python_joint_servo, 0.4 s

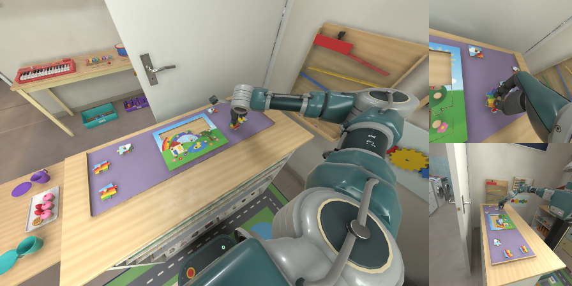R joints 89 80 -100 114 49 -74 84, 496 -392 62, -2 0 -100, 76 -65 -2, 4, tips 15 36 125, 24 53 126, 7 57 125, -10 41 61, -22 40 56. Torso joints 619. Base. Camera 116 -45 537, 53 -32 -78, -53 -85 0
arm.servo_j([1.559, 1.391, -1.749, 1.994, 0.851, -1.295, 1.464])
arm.gripper.move(0.004)
arm.move_thumb(0.015, 0.036, 0.125)
arm.move_index(0.024, 0.053, 0.126)
arm.move_middle(0.007, 0.057, 0.125)
arm.move_ring(-0.010, 0.041, 0.061)
arm.move_little(-0.022, 0.040, 0.056)
torso.move(0.619)
base.move(0.000, 0.000, 0.000)

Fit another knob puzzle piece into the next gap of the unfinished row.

arm.servo_j([1.537, 1.404, -1.722, 1.960, 0.997, -0.969, 0.936])
arm.gripper.move(0.000)
arm.move_thumb(0.015, 0.042, 0.123)
arm.move_index(0.023, 0.050, 0.125)
arm.move_middle(0.006, 0.054, 0.124)
arm.move_ring(-0.010, 0.040, 0.062)
arm.move_little(-0.021, 0.040, 0.056)
